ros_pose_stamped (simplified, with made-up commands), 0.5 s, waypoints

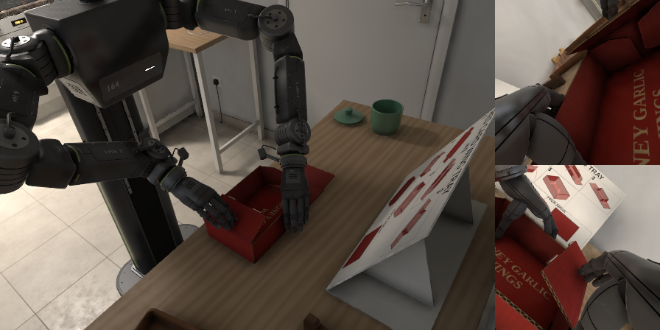R 466 -106 71, 29 11 -95, 95 7 30, 81, tips 13 -11 103, 19 89 104, 3 90 105, -10 90 102, -23 86 87. L 578 21 25, 14 -22 -97, -56 79 -26, 81, tips 13 11 103, 18 -80 106, 3 -90 105, -11 -90 102, -23 -87 86. Base. Camera 956 -490 682, -55 57 -61, 77 63 -10
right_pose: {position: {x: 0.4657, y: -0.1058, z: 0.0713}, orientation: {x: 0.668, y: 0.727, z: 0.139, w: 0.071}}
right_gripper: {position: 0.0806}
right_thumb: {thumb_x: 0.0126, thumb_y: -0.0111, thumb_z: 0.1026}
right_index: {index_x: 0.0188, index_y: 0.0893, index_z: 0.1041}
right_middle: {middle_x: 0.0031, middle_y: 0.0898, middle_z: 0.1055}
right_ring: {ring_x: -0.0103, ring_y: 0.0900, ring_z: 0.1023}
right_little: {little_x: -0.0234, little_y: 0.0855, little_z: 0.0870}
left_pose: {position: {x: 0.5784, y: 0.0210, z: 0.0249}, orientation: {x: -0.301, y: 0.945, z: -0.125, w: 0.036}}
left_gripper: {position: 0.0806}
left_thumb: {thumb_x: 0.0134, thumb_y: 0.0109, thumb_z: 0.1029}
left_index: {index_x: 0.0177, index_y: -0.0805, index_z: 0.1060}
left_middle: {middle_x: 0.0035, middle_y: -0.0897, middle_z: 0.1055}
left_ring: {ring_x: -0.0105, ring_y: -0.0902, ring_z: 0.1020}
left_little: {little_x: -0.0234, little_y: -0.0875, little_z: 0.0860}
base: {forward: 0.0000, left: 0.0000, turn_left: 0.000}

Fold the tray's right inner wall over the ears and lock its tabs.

right_pose: {position: {x: 0.4765, y: -0.0933, z: 0.0546}, orientation: {x: 0.566, y: 0.819, z: 0.075, w: 0.052}}
right_gripper: {position: 0.0753}
right_thumb: {thumb_x: 0.0125, thumb_y: -0.0095, thumb_z: 0.1035}
right_index: {index_x: 0.0189, index_y: 0.0877, index_z: 0.1044}
right_middle: {middle_x: 0.0031, middle_y: 0.0896, middle_z: 0.1060}
right_ring: {ring_x: -0.0100, ring_y: 0.0894, ring_z: 0.1017}
right_little: {little_x: -0.0237, little_y: 0.0869, little_z: 0.0862}
left_pose: {position: {x: 0.5806, y: 0.0219, z: 0.0143}, orientation: {x: -0.294, y: 0.945, z: -0.138, w: 0.042}}
left_gripper: {position: 0.0680}
left_thumb: {thumb_x: 0.0024, thumb_y: 0.0038, thumb_z: 0.1037}
left_index: {index_x: 0.0178, index_y: -0.0799, index_z: 0.1059}
left_middle: {middle_x: 0.0035, middle_y: -0.0899, middle_z: 0.1054}
left_ring: {ring_x: -0.0104, ring_y: -0.0896, ring_z: 0.1017}
left_little: {little_x: -0.0234, little_y: -0.0881, little_z: 0.0860}
base: {forward: 0.0001, left: 0.0000, turn_left: 0.000}
